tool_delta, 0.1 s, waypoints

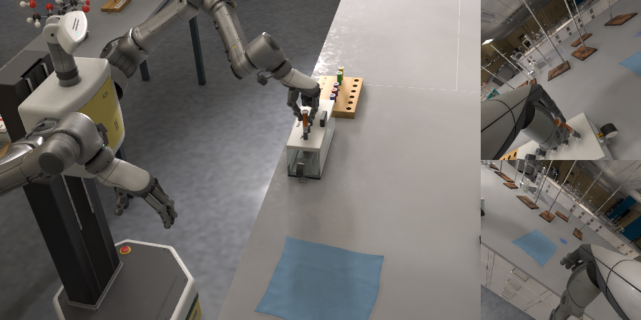R -291 880 974, 0 100 0, 96 0 -29, 104, tips 9 -10 133, 25 112 135, 7 113 135, -11 113 131. L 94 988 1450, 0 100 -1, -98 0 18, 2, tips 16 -37 133, 18 -61 135, 7 -49 68, -11 -47 60. Base. Camera 1184, -6 61 79, 100 9 0

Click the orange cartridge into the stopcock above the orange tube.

R498501501 L502500511499499511499t504465483i506535480m500501500r500500500 B500500500
